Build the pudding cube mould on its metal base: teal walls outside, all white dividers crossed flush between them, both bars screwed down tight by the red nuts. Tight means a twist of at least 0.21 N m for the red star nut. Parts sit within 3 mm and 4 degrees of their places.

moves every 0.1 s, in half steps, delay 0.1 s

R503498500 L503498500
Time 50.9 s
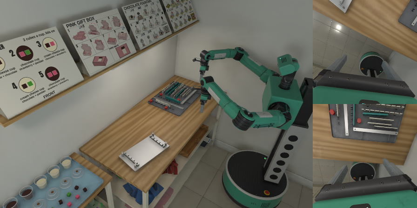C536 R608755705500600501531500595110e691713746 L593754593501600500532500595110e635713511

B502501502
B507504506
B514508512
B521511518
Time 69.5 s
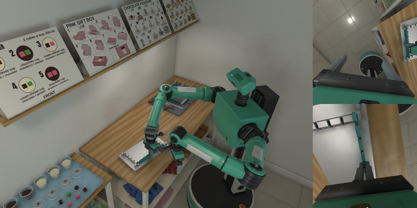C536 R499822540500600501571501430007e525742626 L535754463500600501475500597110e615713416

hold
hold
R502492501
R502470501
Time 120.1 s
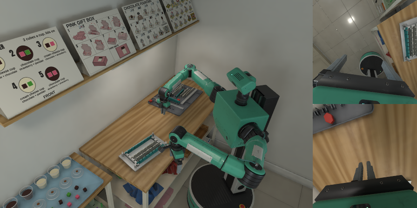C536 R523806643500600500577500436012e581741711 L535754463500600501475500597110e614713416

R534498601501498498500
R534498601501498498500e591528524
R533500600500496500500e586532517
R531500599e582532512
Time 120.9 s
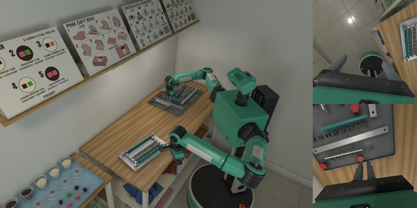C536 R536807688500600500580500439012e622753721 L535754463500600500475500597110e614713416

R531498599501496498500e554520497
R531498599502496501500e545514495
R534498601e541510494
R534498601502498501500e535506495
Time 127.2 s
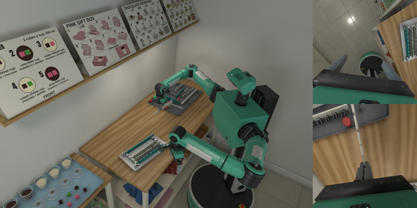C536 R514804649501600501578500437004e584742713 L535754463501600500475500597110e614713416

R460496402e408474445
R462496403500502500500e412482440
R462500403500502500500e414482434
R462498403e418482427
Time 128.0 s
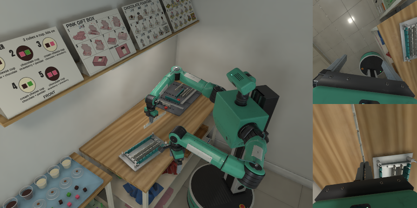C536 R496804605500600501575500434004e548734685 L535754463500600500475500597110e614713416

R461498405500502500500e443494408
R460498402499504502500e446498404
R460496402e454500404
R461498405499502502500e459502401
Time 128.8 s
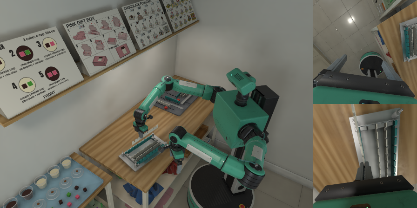C536 R479805562500600501572500431004e528733643 L535754463500600500475500597110e615713416

R473504438499502502500
R482506455
R491502480
hold
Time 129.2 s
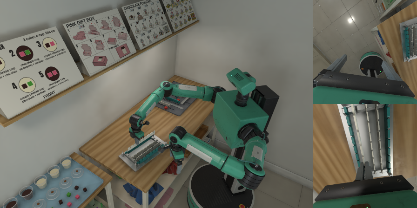C536 R474806549500600501571500430004e526736626 L535754462500600501475500597110e615713416

hold
hold
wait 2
R502498504
R503500505
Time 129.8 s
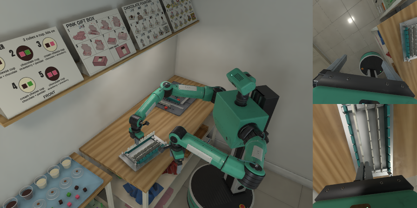C536 R474806549500600500571500430004e526736626 L535754463500600501475500597110e615713416

R502500504
hold
hold
hold
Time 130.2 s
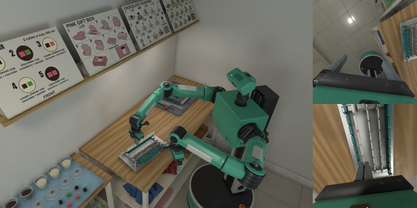C536 R474806549500600500571500430004e526736626 L535754463500600501475500597110e615713416

R501498498
R499500494
hold
hold
R502498501
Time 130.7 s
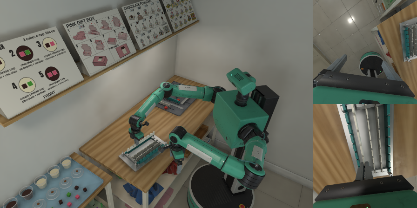C536 R473806548500600500571500430004e526737625 L535754463500600501475500597110e615713416

hold
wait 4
R503514502500502500500
R505530504
R505536504
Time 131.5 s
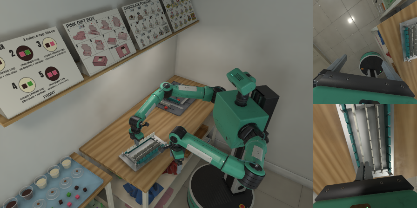C536 R474809548500600500571500429004e526737625 L535754463500600501475500597110e615713416

R502534504
R500528503
R502520501
R502514501
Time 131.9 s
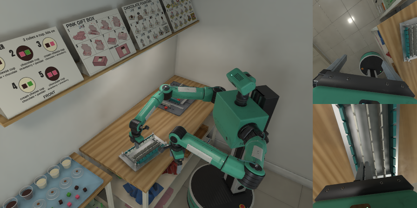C536 R473816548500600500571500429004e525741624 L535754463500600501475500597110e615713416

R503514502
R503514502
R500514503
R500512503
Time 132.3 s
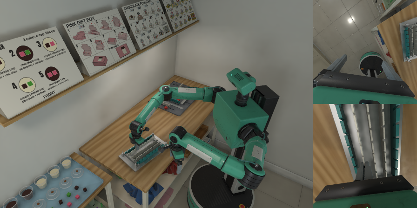C536 R474820548500600500571500429004e525743624 L535754463500600501475500597110e615713416

R502510501
R502508501
R503504502
R503502502
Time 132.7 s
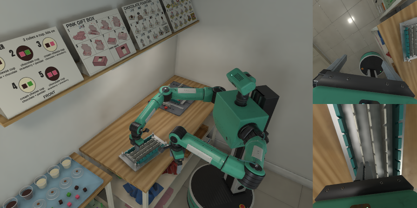C536 R474822548500600500571500429004e525745623 L535754463500600501475500597110e615713416

hold
hold
R500502503500500500512
hold
hold
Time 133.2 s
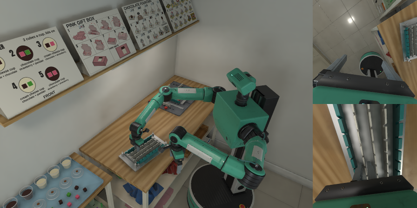C536 R473822549500600500571500429016e525745623 L535754463500600501475500597110e615713416

hold
R504482501
R503456502
R508436516500494500500
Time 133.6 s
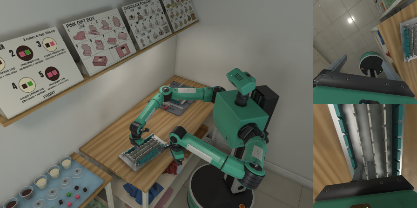C536 R474820548500600500571500429016e525744624 L535754463500600501475500597110e615713416

R516430544500486500500
R526444570500476500500e511460576
R533466590498470499500
R537486598498468499500
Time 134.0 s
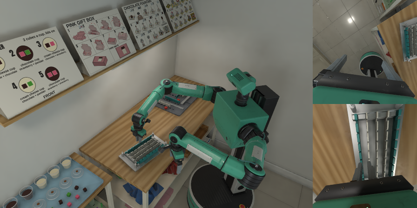C536 R477807559499600500580501439016e527736635 L535754463500600501475499597110e615713416

R539496602500466497500
R540500601501466498500
R539500602501466498500
R539498602500468497500
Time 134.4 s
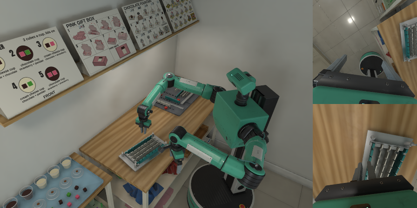C536 R485806582499600500592501462016e532734657 L535754463500600501475500597110e615713416

R540498601498468499500
R540500601500466500500
R540500601501466498500e554502576
R538498600501468498500e556500570
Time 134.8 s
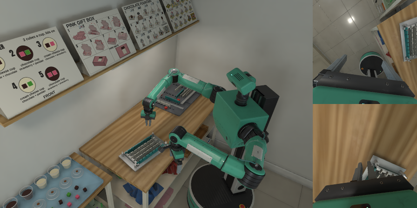C536 R493806604499600500599501486016e543735678 L535754463500600501475500597110e615713416

R538498600498468499500
R537498598498468499500
R538498600500466500500
R538498597500466500500
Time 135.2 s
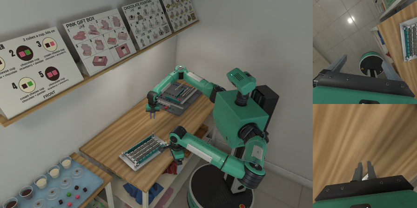C536 R501806626500600499599500511016e558737696 L535754463500600501475500597110e614713416

R537498598501468498500
R537498598501468498500
R538498597500466500500
R538498597500466500500
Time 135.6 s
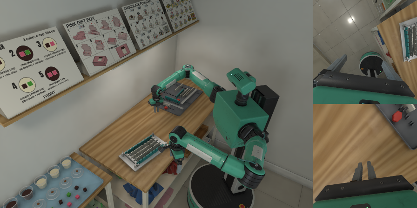C536 R508806649500600500593500536016e576741708 L535754463500600501475500597110e614713416

R537498598500468500500
R538498600500468500500
R538500597502468501500
R537502598502466501500
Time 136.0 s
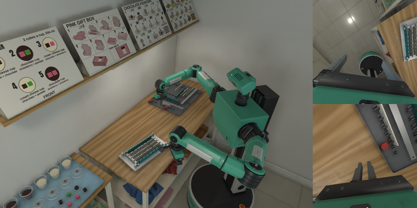C536 R516806671500600500581500558016e595745717 L535754463500600500475500597110e614713416

R537506598500466500500e567520512
R535514591500470500500e559522509
R530520578502474501500
R526524564502476501500
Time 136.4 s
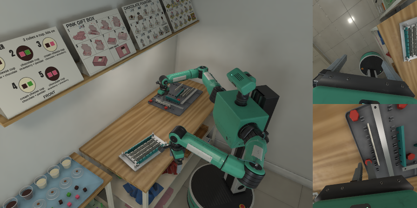C536 R523809692500600500565500576016e611749721 L535754463500600500475500597110e614713416

R519528546503482500500
R512524527501490498500
R506516512500496500500
R503506505
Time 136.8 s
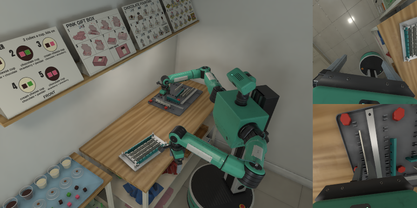C536 R527815701501600500556499583016e617750721 L535754463500600500475500597110e614713416

R504500501
hold
hold
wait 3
R501496496
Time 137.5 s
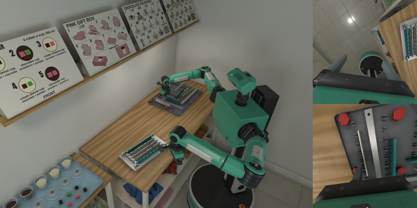C536 R527816701500600500556499583016e617750721 L535754463500600500475500597110e614713416

hold
hold
hold
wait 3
R503518500502498501500
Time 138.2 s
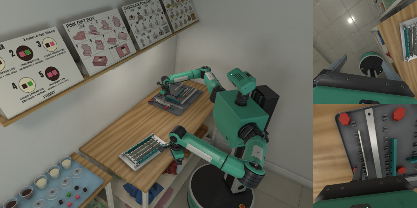C536 R527816701500600500556499583016e617750721 L535754463500600500475500597110e614713416

R502538501
R502540501
R500530500
R501514498
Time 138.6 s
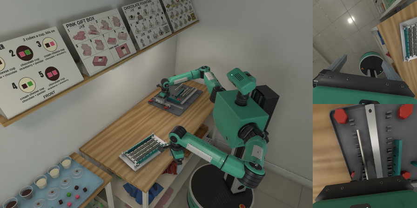C536 R526823701500600501555499583016e616749721 L535754463500600500475500597110e614713416

hold
hold
R503496500500500500485
hold
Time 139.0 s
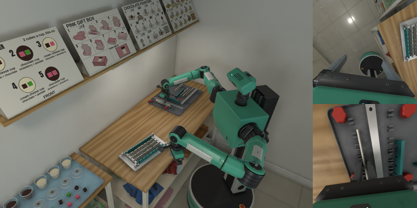C536 R526824701500600501555499583012e615749721 L535754463500600500475500597110e614713416

R501498498
hold
R503494500e503508500
R503470500
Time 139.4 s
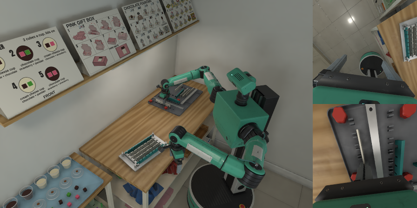C536 R526824701500600501555499583003e615749721 L535754463500600500475500597110e614713416

R499442494
R494424475
R489420453500502500500
R479438427
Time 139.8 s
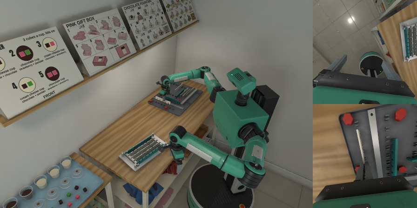C536 R525812698500600501556499583003e616750721 L535754463500600500475500597110e614713416

R473464409500502500500
R471480398500504500500
R470488397500504500500
R471494398500504500500
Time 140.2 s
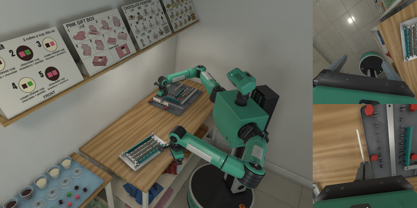C536 R519805678499600501558499582003e605747720 L534754463501600500475500597110e614713416

R473496396
R470498397500504500500
R469498398e413476461
R470496397499502502500e413474459
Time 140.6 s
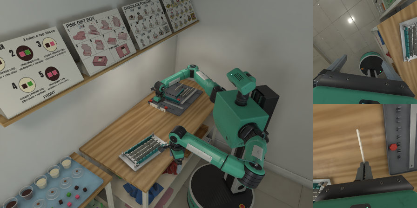C536 R512805655500600502560499580003e587743714 L535754463500600500475500597110e614713416

R471496398499504502500e415476453
R471500398498504499500e414482447
R470496397500504500500e413482439
R470498397e417484434
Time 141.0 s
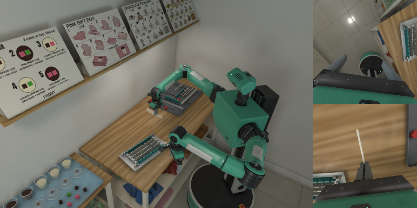C536 R506804632500600501562499578003e568738704 L535754463500600500475500597110e614713416

R470496399499502502500e424488432
R470498397499504502500e426488426
R470498399499504502500e428490417
R470498397500504500500e432490412
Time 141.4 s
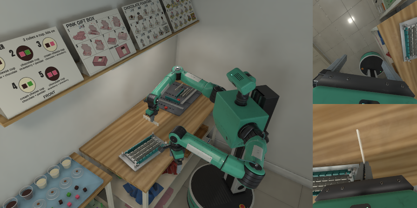C536 R499804609500600501564499577003e551735688 L535754463500600500475500597110e614713416

R468498395
R468498395499502502500
R470496399499504502500
R469496398499504502500
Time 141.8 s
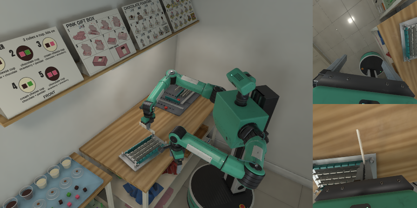C536 R492804586500600501566499575003e538734669 L535754463500600500475500597110e614713416

R470498399499504502500
R469498398
R469498398500502503500e472500394
R469500401500504503500
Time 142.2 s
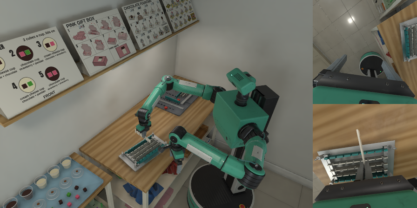C536 R485804563501600501568499574003e529735647 L535754463500600500475500597110e615713416

R470502402
R473512412499502502500
R474518423499502502500
R482522442499502502500
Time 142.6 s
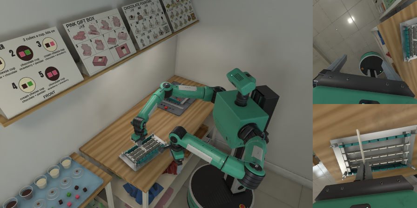C536 R479806542500600501570499572003e526737624 L535754462500600501475500597110e615713416

R489522463
R494518482
R497512495499502502500
R500504500
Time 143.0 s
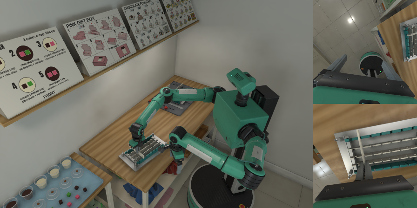C536 R476811534500600501570500571003e526741612 L535754462500600501475500597110e615713416

hold
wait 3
R502498504
R502498507
hold
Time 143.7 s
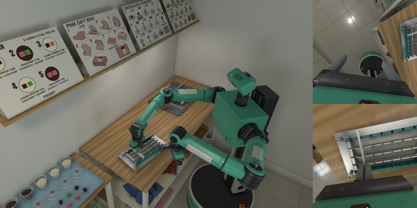C536 R476812534500600500571500571003e526741612 L535754462500600501475500597110e615713416

hold
hold
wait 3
R503508500
R506516499
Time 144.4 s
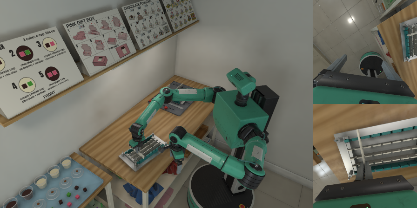C536 R476812534500600500571500571003e526741613 L535754463500600501475500597110e615713416

R504520501
R503518502
R503518502
R500516503
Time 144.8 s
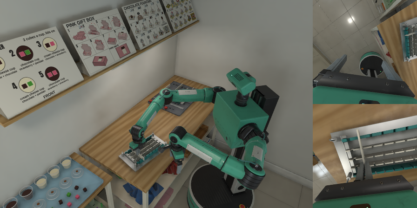C536 R477817534500600500571500571003e526743612 L535754462500600501475500597110e615713416

R500514503
R502514501
R503514502
R502512504
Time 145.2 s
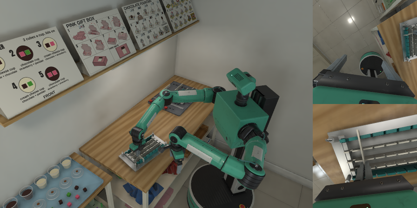C536 R477820534500600500571500571003e526746612 L535754463500600501475500597110e615713416

R500508503
R502506501
hold
hold
R503502502502498501512
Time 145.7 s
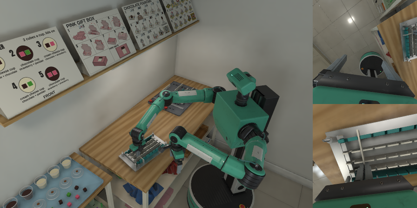C536 R477822534500600500571500571003e526747611 L535754463500600501475500597110e615713416

hold
R500500503500500500500
hold
R503492502
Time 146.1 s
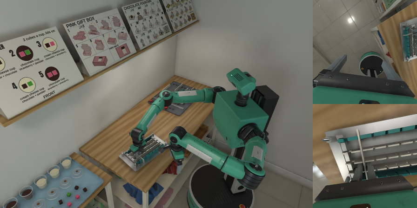C536 R477823534500600500570500571015e526747611 L535754462500600501475500597110e615713416

R503470502
R502444507
R515432530500506500500
R531436558500512500497
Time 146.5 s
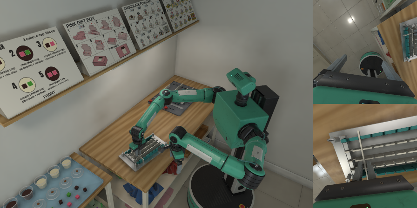C536 R477816535500600500570500571015e526744613 L535754462500600501475500597110e615713416

R541454584500516500500
R546476596500518497500e509474601
R549492603500518497500e515482604
R548498600501518498500e521488601
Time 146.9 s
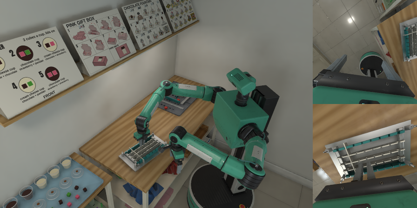C536 R484806551499600500578501563012e526735633 L535754463500600501475500597110e615713416

R550500601501518498500
R551500600501518498500
R551500602501518498500
R550500601500518497500
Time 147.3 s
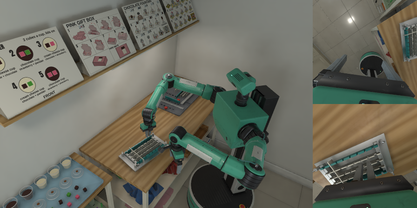C536 R494806572499600501585501552012e532733656 L535754463500600501475499597110e615713416

R548500600500518497500
R548500600500518500500
R550500601500518500500e561502587
R551498600501518498500
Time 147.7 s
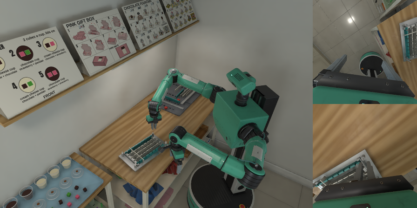C536 R504806594499600500592501540012e543734678 L535754463500600501475500597110e615713416

R551498597501518498500
R550500598501518498500
R550500598501518498500
R548498597501518498500
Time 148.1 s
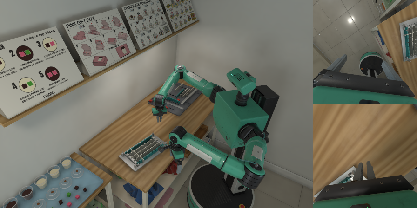C536 R515806616499600500596501527012e560736697 L535754463500600501475500597110e614713416

R548498597500518500500
R548498597500518500500
R548498597501518498500
R549498595501518498500
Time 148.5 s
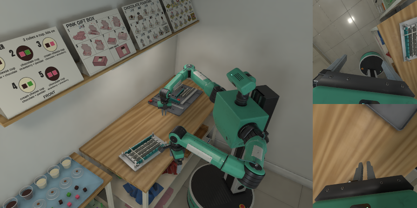C536 R525806638499600500599501513012e582742712 L535754463500600501475500597110e614713416

R548498594500518500500
R546498596500518500500
R548500597501518498500e606536518
R546498596503516500500
